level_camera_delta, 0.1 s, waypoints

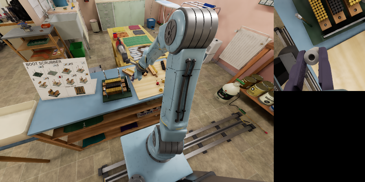R -30 478 509, -55 84 -1, 0 1 100, 21. Base. Head -19 52. Camera 665, 0 78 62, 100 0 0

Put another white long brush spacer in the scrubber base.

R451487484501492500479 B500501500 E497499
